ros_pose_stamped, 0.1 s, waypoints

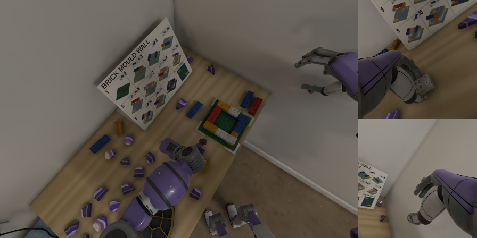R 540 -139 398, 57 10 -82, 80 15 58, 46, tips 15 16 124, 24 77 125, 7 78 125, -10 40 66. L 516 250 24, -1 0 -100, -76 -65 0, 38, tips 15 -20 125, 24 -73 125, 6 -73 125, -10 -40 66. Base. Camera 372 238 769, 35 -7 -94, -26 -97 -2
right_pose: {position: {x: 0.5395, y: -0.1388, z: 0.3980}, orientation: {x: 0.610, y: 0.732, z: 0.233, w: 0.195}}
right_gripper: {position: 0.0463}
right_thumb: {thumb_x: 0.0151, thumb_y: 0.0162, thumb_z: 0.1243}
right_index: {index_x: 0.0235, index_y: 0.0773, index_z: 0.1255}
right_middle: {middle_x: 0.0066, middle_y: 0.0776, middle_z: 0.1250}
right_ring: {ring_x: -0.0098, ring_y: 0.0403, ring_z: 0.0656}
left_pose: {position: {x: 0.5159, y: 0.2496, z: 0.0236}, orientation: {x: -0.909, y: 0.417, z: 0.003, w: 0.001}}
left_gripper: {position: 0.0377}
left_thumb: {thumb_x: 0.0150, thumb_y: -0.0202, thumb_z: 0.1246}
left_index: {index_x: 0.0240, index_y: -0.0733, index_z: 0.1251}
left_middle: {middle_x: 0.0062, middle_y: -0.0726, middle_z: 0.1253}
left_ring: {ring_x: -0.0098, ring_y: -0.0400, ring_z: 0.0661}
base: {forward: 0.0000, left: 0.0000, turn_left: 0.000}

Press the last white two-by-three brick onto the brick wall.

right_pose: {position: {x: 0.5391, y: -0.1391, z: 0.3981}, orientation: {x: 0.610, y: 0.732, z: 0.233, w: 0.195}}
right_gripper: {position: 0.0470}
right_thumb: {thumb_x: 0.0145, thumb_y: 0.0153, thumb_z: 0.1243}
right_index: {index_x: 0.0235, index_y: 0.0766, index_z: 0.1255}
right_middle: {middle_x: 0.0067, middle_y: 0.0777, middle_z: 0.1250}
right_ring: {ring_x: -0.0098, ring_y: 0.0404, ring_z: 0.0657}
left_pose: {position: {x: 0.5159, y: 0.2496, z: 0.0200}, orientation: {x: -0.907, y: 0.422, z: 0.003, w: 0.000}}
left_gripper: {position: 0.0264}
left_thumb: {thumb_x: 0.0151, thumb_y: -0.0267, thumb_z: 0.1246}
left_index: {index_x: 0.0240, index_y: -0.0676, index_z: 0.1251}
left_middle: {middle_x: 0.0062, middle_y: -0.0657, middle_z: 0.1253}
left_ring: {ring_x: -0.0098, ring_y: -0.0398, ring_z: 0.0657}
base: {forward: 0.0003, left: 0.0002, turn_left: 0.000}
